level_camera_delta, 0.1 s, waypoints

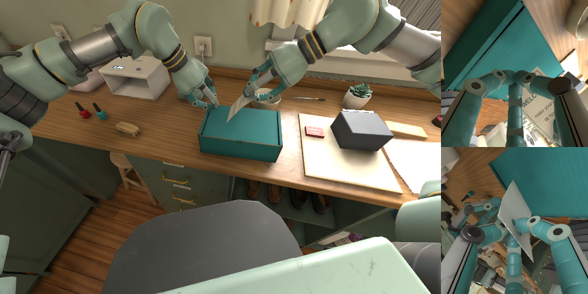R 77 252 401, -68 72 12, 20 34 -92, 0, tips 0 -7 147, 7 5 145, -5 2 144. L -23 303 422, 50 86 12, 31 -31 90, 0, tips 0 9 146, 6 -2 147, -7 -2 146. Base. Camera 445, 0 77 64, 100 0 0

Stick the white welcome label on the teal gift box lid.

R510540500500498499501t500510495i493495496m508497496 L530500490500498500500t500496499i495503497m504503498 B500500500
